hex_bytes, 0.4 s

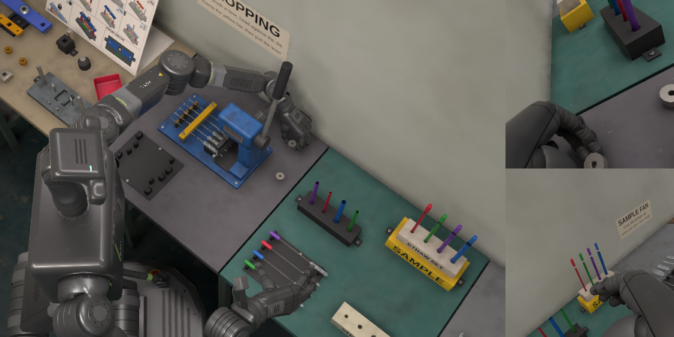R 137 1412 479, 11 55 83, 99 -5 -10, 96, tips 15 -12 123, 21 106 124, 4 106 125, -13 107 122, -28 104 102. L 208 1786 1013, -3 100 -9, -85 1 52, 22, tips 15 -26 125, 24 -63 126, 6 -63 125, -10 -41 66, -21 -40 59. Base. Camera 1799, 4 89 46, 100 -5 0

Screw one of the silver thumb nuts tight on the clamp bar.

80080080080080080000080080080080080080080080080080080080080080080080B7FF78B800800800F4A7FE7787E27FB8587F78027FE7F18008007E07FC8017D8800800800
